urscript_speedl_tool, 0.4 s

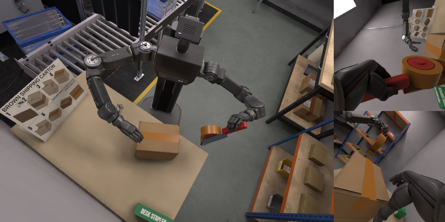R -6 957 357, 34 92 -20, 80 -39 -46, 81, tips 13 -11 103, 18 90 104, 3 90 105, -11 90 102, -23 86 86. L 473 802 361, -47 45 -76, 82 55 -18, 16, tips 13 -22 105, 15 -50 105, 2 -50 105, -10 -50 100, -24 -50 92. Base. Camera 1972, 16 87 47, 98 -18 0

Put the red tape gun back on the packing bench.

speedl(in_tool([-0.006, -0.023, -0.008, -0.02, 0.13, -0.04]), a=5) # right
rq_move(2) # right
set_thumb([0.000, 0.000, 0.000]) # right
set_index([0.000, 0.000, 0.000]) # right
set_middle([0.000, 0.000, 0.000]) # right
set_ring([0.000, 0.000, 0.000]) # right
set_little([0.000, 0.000, 0.000]) # right
speedl(in_tool([0.038, -0.199, 0.023, -0.41, 0.31, -0.39]), a=5) # left
rq_move(254) # left
set_thumb([0.000, 0.000, 0.000]) # left
set_index([0.000, 0.000, 0.000]) # left
set_middle([0.000, 0.000, 0.000]) # left
set_ring([0.000, 0.000, 0.000]) # left
set_little([0.000, 0.000, 0.000]) # left
set_base([0.000, 0.000, 0.000])
